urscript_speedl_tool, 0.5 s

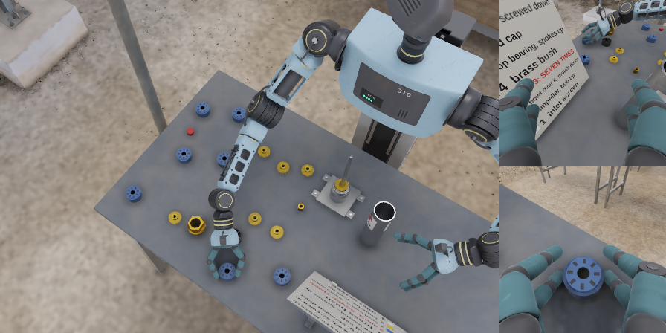R -112 1443 376, 6 50 -86, -100 0 -7, 47, tips 19 -31 131, 19 32 131, -19 34 131, -19 -32 131. L 369 1255 350, -87 50 2, 2 0 100, 112, tips 19 66 131, 19 -66 131, -19 -66 131, -19 66 131. Base. Camera 1477, -3 89 45, 100 3 0

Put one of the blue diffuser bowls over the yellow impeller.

speedl(in_tool([0.054, -0.013, -0.042, 0.05, 0.01, -0.04]), a=5) # right
rq_move(150) # right
set_thumb([0.000, 0.000, 0.000]) # right
set_index([0.000, 0.000, 0.000]) # right
set_middle([0.000, 0.000, 0.000]) # right
set_ring([0.000, 0.000, 0.000]) # right
speedl(in_tool([0.000, 0.000, 0.000, 0.00, 0.00, 0.00]), a=5) # left
rq_move(0) # left
set_thumb([0.000, 0.000, 0.000]) # left
set_index([0.000, 0.000, 0.000]) # left
set_middle([0.000, 0.000, 0.000]) # left
set_ring([0.000, 0.000, 0.000]) # left
set_base([0.000, 0.000, 0.000])
